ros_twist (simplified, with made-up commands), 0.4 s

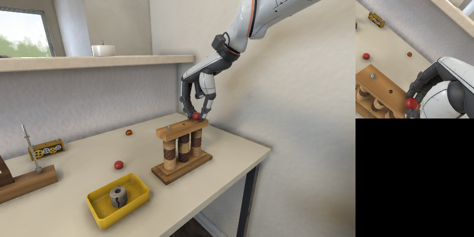R 547 -109 178, -1 1 -100, 100 10 0, 19, tips 20 44 176, 34 85 178, 8 86 178, -14 59 81, -31 59 73. Base. Camera 186 276 360, 72 -60 -36, -65 -76 -1

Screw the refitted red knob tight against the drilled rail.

twist: {linear: {x: 0.001, y: 0.002, z: 0.000}, angular: {x: -0.01, y: 0.00, z: -0.93}}
gripper: {position: 0.005}
thumb: {thumb_x: 0.000, thumb_y: 0.000, thumb_z: 0.000}
index: {index_x: 0.000, index_y: 0.000, index_z: 0.000}
middle: {middle_x: 0.000, middle_y: 0.000, middle_z: 0.000}
ring: {ring_x: 0.000, ring_y: 0.004, ring_z: -0.001}
little: {little_x: 0.000, little_y: 0.000, little_z: 0.000}
cmd_vel: {linear: {x: 0.000, y: 0.000}, angular: {z: 0.000}}
